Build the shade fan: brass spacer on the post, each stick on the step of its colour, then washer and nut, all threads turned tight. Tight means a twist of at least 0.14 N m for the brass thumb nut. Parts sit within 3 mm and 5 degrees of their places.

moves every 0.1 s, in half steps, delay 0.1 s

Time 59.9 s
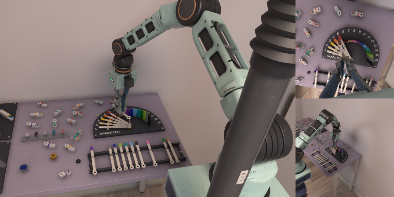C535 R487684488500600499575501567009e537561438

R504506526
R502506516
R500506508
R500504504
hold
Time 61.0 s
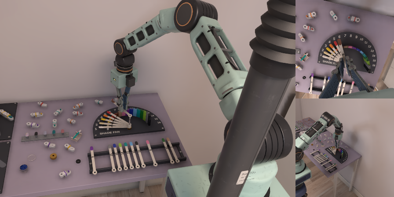C535 R488688494500600500574500567009e537567441

R500502500
hold
hold
R500524500
R500548500
R500550500
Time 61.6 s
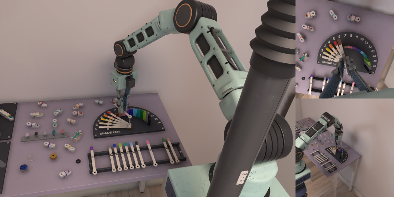C535 R488692494500600500574500567009e536570443

R500536500
R500518500
hold
hold
hold
R500500500500500500510
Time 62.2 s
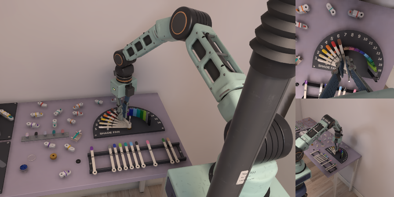C535 R488698494500600500574500567009e535573444

R500500500500500500504
hold
hold
R500496500
R504470498
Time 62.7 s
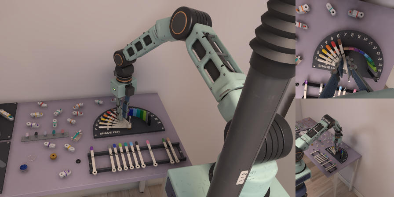C535 R488698494500600500574500567013e535573443

R510444494
R528432482500504500500
R550438468500510500500
R574458453500518500500
R593478441498526500500
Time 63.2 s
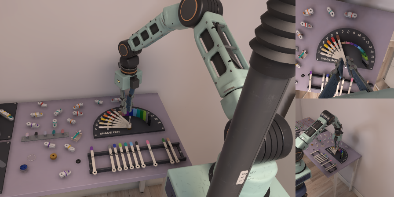C535 R496684489500600501578500563013e543555437

R605492431498532500500
R609498429498536500500e550442466
R611504427498536498500e548450468
R609512429498534498500
R595528437498526498500
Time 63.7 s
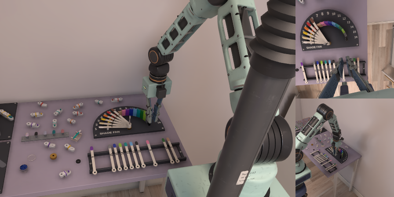C535 R525683470500600501593500536013e556540428

R578546447498518500500
R552558466
R530558482498502498500
R514546490
R506530496
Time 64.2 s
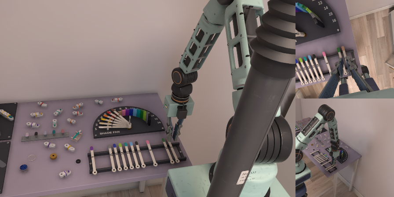C535 R541696459500600500597500525013e557545433

R504518498
R502512500
R500506500
hold
hold
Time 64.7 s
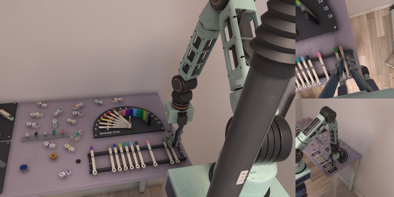C535 R542700459500600500597500525013e556547434

R500506496
R500514490
R502514482
R506508478
R506506476
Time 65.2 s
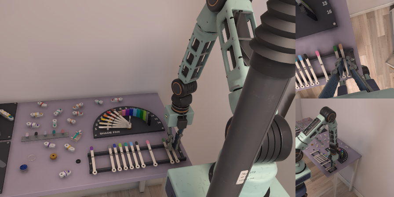C535 R542702456500600500597500525013e554548435

R506506478
R504504488
hold
hold
R500500500500500500487
hold
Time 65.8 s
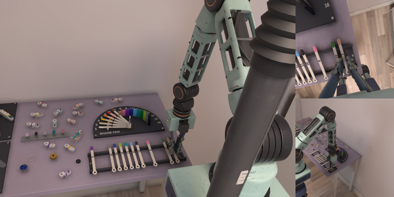C535 R543703453500600500597500525013e553548434

hold
hold
hold
hold
R500488500
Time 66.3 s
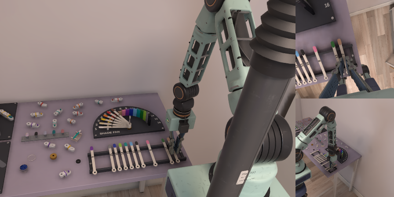C535 R543703453500600500597500525009e553548434

R498470500
R492446506500498500500
R480426516500496500500
R462426530500494500500
R444446544500490500500
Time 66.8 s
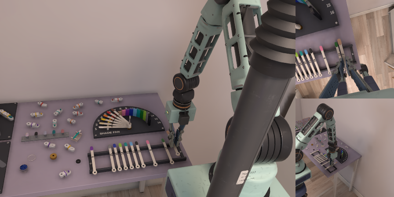C535 R540690455500600500596500527009e557538426

R427468561498486500500
R409486573498482500500
R401498581500480500500
R397502583502480502500
R397500583502480502500
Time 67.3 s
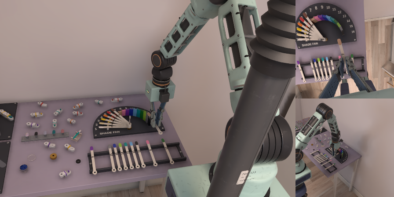C535 R517684473501600499591500542009e549546432

R401500581502484502500
R411502573502488502500
R429502559
R450504540
R470506524
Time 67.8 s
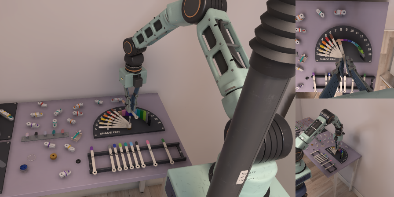C535 R494684492500600499586500551009e539562440

R482508516
R490506510502498500500
R494506504
R498502502
hold
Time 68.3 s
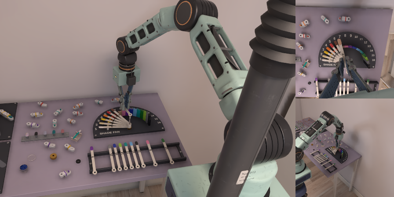C535 R490686495500600500585500552009e537565440

hold
hold
R500502500
R500506500
R500510500
R500512500
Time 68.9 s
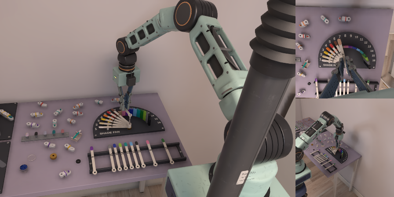C535 R490687495500600500585500552009e537565441

R500508500
R500504500
hold
hold
R500524500e502518510
R500546500
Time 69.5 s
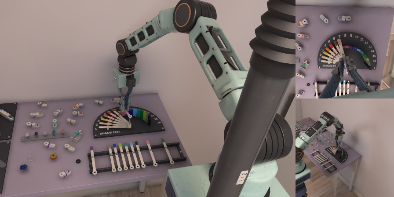C535 R490689495500600500585500552009e536568442

R500548500
R498532500
R500516500
hold
hold
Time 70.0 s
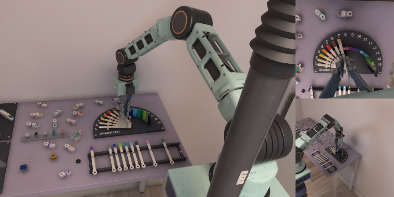C535 R490698495500600500585500552009e535573443

hold
R500498500500500500510
R500500500500500500506
R500500500
hold
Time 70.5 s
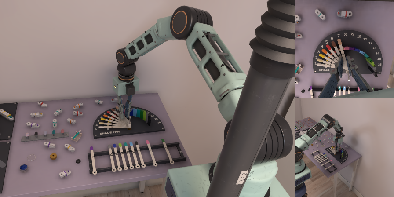C535 R490698495500600500585500552015e535573443

R500486498
R502462496
R510444486500502500500
R522438472500504500500
R534450452500508500500
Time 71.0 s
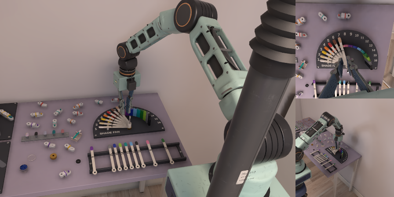C535 R493687492500600500586500551015e538563440

R547466434500514500500
R559482417498518500500
R565494405498522500500
R567504403498524498500
R567514403498522498500
